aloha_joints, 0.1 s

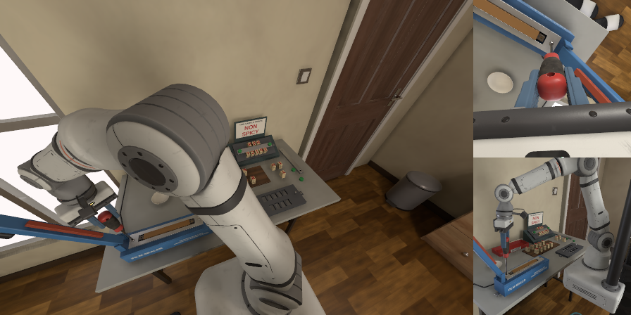R joints -55 19 99 0 61 -161, 352 421 255, 0 1 -100, -58 81 1, 31. Torso joints 486. Base. Camera 2 122 724, 70 -24 -67, -33 -94 0
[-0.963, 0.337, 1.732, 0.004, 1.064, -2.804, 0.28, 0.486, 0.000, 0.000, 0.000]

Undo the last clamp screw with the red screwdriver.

[-0.963, 0.335, 1.733, 0.005, 1.060, -2.801, 0.00, 0.486, 0.000, 0.000, 0.000]
